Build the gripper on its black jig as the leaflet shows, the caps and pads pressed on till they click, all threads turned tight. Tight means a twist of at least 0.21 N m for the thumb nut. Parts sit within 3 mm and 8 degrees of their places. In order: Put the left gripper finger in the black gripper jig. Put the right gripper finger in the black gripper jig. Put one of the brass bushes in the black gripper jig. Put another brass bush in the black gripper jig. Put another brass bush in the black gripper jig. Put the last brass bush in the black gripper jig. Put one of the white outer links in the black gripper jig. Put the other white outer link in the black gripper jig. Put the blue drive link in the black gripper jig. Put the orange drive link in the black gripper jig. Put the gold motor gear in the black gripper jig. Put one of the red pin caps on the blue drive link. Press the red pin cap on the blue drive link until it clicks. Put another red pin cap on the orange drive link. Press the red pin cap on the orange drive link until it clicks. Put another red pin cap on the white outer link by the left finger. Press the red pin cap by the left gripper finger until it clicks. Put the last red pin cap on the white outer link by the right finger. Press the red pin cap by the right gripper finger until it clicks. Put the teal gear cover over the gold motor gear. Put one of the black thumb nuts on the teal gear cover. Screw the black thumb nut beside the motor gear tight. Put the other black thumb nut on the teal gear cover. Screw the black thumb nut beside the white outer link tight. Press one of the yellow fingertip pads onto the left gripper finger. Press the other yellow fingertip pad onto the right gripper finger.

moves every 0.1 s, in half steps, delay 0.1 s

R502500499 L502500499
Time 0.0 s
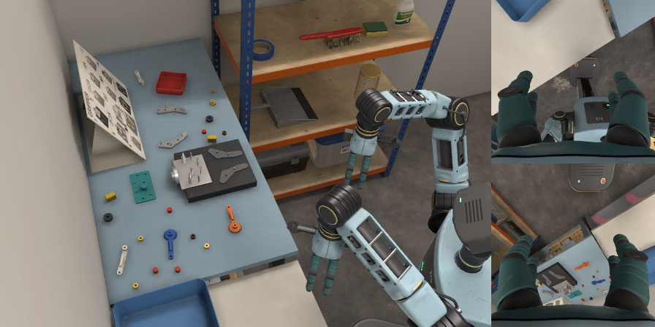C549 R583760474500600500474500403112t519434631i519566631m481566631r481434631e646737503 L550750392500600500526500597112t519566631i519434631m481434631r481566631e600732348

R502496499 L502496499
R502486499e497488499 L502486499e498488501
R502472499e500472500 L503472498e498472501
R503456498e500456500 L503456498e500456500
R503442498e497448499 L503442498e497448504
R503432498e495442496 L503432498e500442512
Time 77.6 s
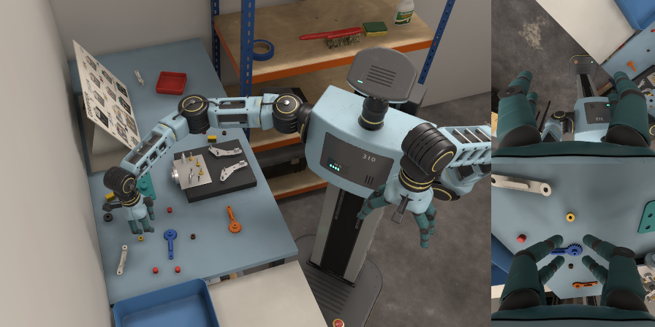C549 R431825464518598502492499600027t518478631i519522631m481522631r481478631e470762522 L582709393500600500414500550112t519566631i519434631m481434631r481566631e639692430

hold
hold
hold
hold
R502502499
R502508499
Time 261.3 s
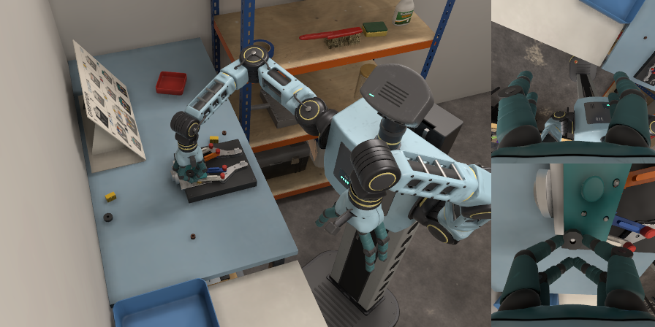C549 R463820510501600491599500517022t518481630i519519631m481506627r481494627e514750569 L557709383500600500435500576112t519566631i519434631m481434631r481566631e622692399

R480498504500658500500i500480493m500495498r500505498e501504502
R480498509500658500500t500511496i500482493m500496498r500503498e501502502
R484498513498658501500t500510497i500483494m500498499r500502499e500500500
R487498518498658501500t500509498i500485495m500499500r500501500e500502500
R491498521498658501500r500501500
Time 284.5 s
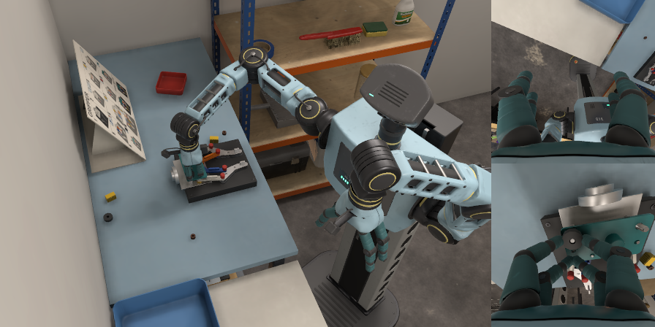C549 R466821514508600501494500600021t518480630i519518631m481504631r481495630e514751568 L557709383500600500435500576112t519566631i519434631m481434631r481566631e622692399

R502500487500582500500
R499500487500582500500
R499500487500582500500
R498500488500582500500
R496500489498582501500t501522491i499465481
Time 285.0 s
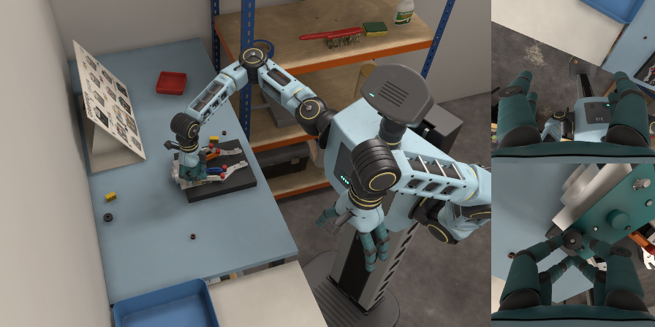C549 R466821512508600497549499587021t518480630i519518631m481504631r481495630e513751568 L557709383500600500435500576112t519566631i519434631m481434631r481566631e622692399

R494500490498582501500i499466481
R495500491498582501500i499465481
R493500492498582501500i499466481
R492500493498582501500i499466481
R490500494500582500500i498466481
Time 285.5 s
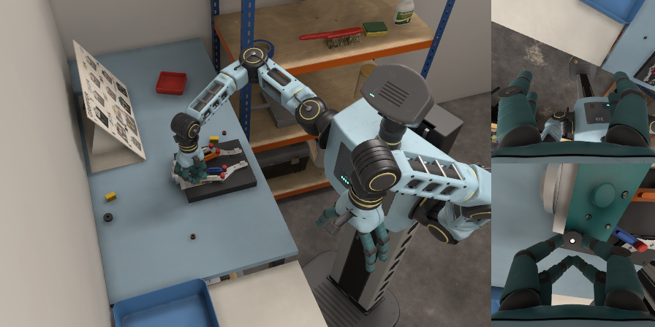C549 R464821510504600493588500547021t519480630i519518631m481504631r481495630e514750568 L557709383500600500435500576112t519566631i519434631m481434631r481566631e622692399

R491500496500582500500i498466481
R489500497498582501500i498465481
R490500499498582501500i498466481
R489500501498582501500i498466481
R489500501498582501500i498466481
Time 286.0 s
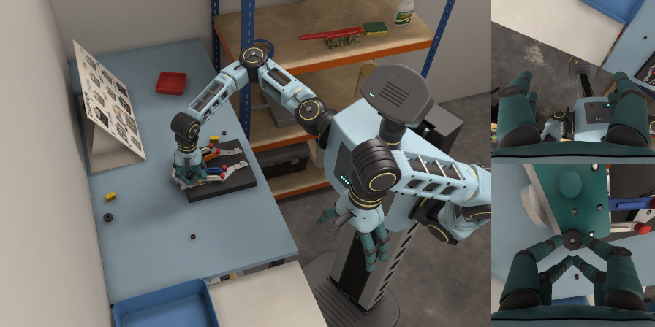C549 R462821509500600492600500493021t519480630i519518631m481504631r481495630e514750568 L557709383500600500435500576112t519566631i519434631m481434631r481566631e622692399

R490500503500582500500i498466481e498506501
R490500506500582500500i498465481e501506502
R490500506500582500500i498466481e498510501
R490500508501582502500i498465481e500504500
R491500509501582502500i498465481
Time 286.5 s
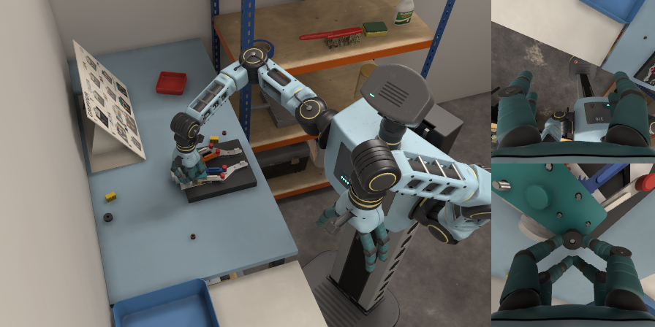C549 R459821510495600493580500440021t519480630i519518631m481504631r481495630e514751568 L557709383500600500435500576112t519566631i519434631m481434631r481566631e622692399

R494500510501582502500i498465481
R495500512498582501500i498465481
R495500512498580501500i498465481
R498500513500580500500i498465481
R499500514501582502500i498465481
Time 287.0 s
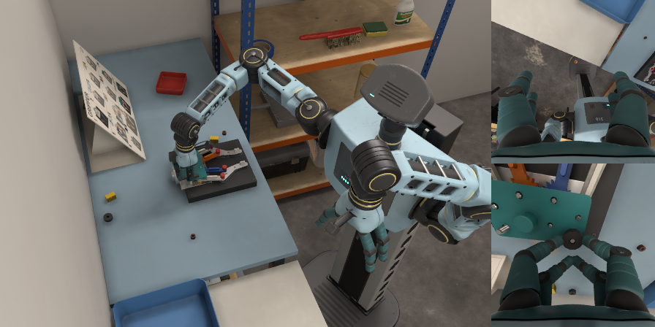C549 R458821512492600497536500407021t519480630i519518631m481504631r481495630e514750569 L557709383500600500435500576112t519566631i519434631m481434631r481566631e622692399

R501500513501582502500i498465481
R502500515501582502500i498465481
R503500514500580500500i498465481
R505500513500574500500i498465481
R504500511500564500500i498465480
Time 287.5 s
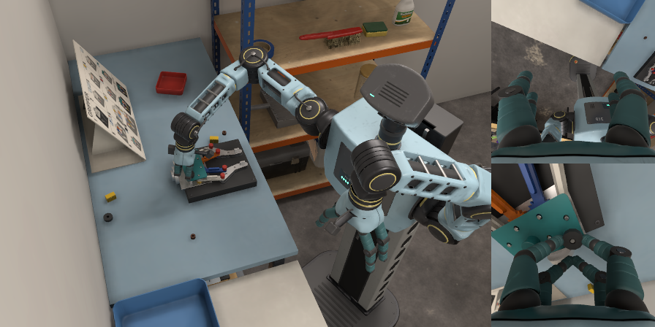C549 R457821515492600502481500402021t519481630i519518631m481504631r481495630e514750568 L557709383500600500435500576112t519566631i519434631m481434631r481566631e623692399

R505500509500542500500i498465480
Ri498465480
Ri498465480
Ri498465480
Ri498465480
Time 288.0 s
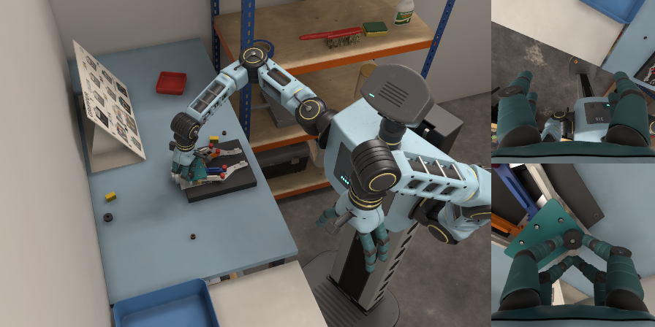C549 R458821516492600503463500407021t518481630i519518631m481504631r481495630e514750569 L557709383500600500435500576112t519566631i519434631m481434631r481566631e623692399

Ri498465480
R504500503501500502500t500511496i499481492m500483490r500516491
R502500503t500499500i500499500m500501500r500501500
Rt500498500i500502500m500502500r500498500
Rt500496500i500503500m500504500r500496500
R502498499502486499500t500491501i500507500m500513500r500486500
R502498495502464499500t500493501i500507499m500517500r500484500
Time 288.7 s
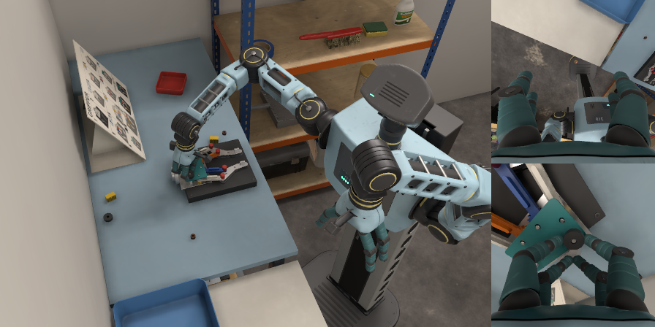C549 R457821516492600503463500407029t518477630i519523632m481508631r481491631e514750569 L557709383500600500435500576112t519566631i519434631m481434631r481566631e622692399

R500498488500430500500t500499500i500505499
R502498483500392500500i500499500r500492500
R503498480500364500500t500503500m500504500
R509498479500350500500t500501500
R513498479500344500500
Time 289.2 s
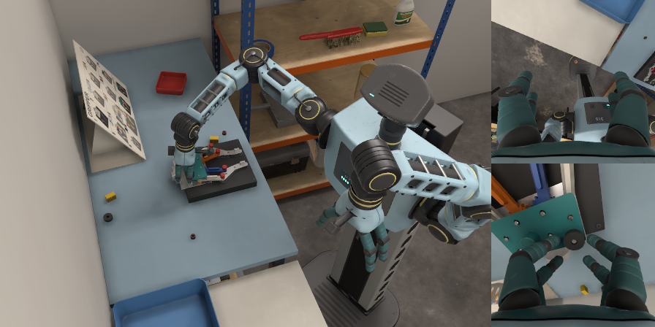C549 R457821513492600499523500403035t518475631i519526631m481524631r481475631e514750569 L557709383500600500435500576112t519566631i519434631m481434631r481566631e622692399

R517498481500342500500e497506499
R521498484500342500500e501506502
R523498487500342500500e501506502
R524498494500342500500e500504500
R525498500500342500500
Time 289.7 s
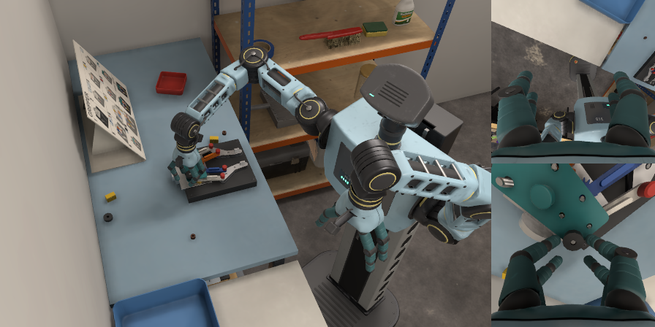C549 R461821510498600492597500475034t518475631i519525631m481525631r481475631e514751569 L557709383500600500435500576112t519566631i519434631m481434631r481566631e622692399

R525498504500342500500
R523498517503342501500
R518500533503340501500i500498499
R507500546503340501500i500498499
R494500556503338501500t500504500i500493499m500495500r500505500
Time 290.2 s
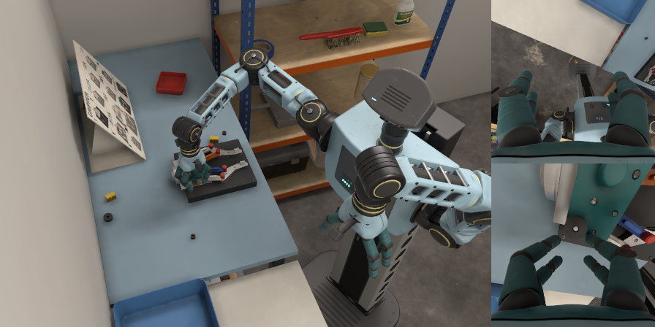C549 R467820507506600495568500573032t518475631i519523631m481525631r481475631e514750569 L559710380500600501435499576112t519566631i519434631m481434631r481566631e623692399

R497504536501338497500i500495500
R503500519502352499500t500499500i500495500m500495500r500505500
R506496510503376501500i500495500m500495500r500505500
R509496509503412501500i500495500m500495500r500505500
R505496509500450500500i500499500m500495500r500505500
